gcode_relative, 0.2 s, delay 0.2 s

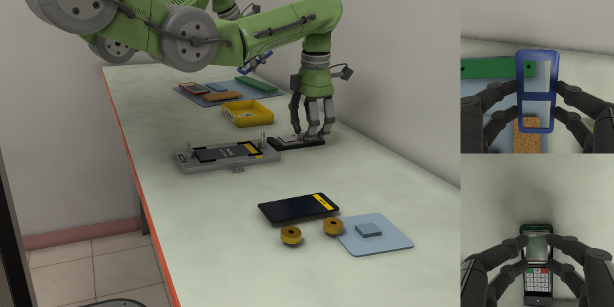R 589 -50 32, 7 8 -99, 0 -100 -8, 20, tips 18 -17 146, 18 19 146, -18 19 147, -18 -20 147. L 602 317 115, 52 12 -85, 13 -99 -6, 41, tips 19 27 146, 18 -30 146, -18 -29 146, -18 28 146. Base. Camera 126 -783 353, 32 85 -41, 94 -34 1

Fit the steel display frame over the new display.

T1 G91 G1 X1.1 Y0.7 Z-1.7 A-2.1 B2.1 C0.0 S5.4
T2 G91 G1 X0.0 Y0.0 Z0.0 A0.0 B0.0 C0.0 S26.0
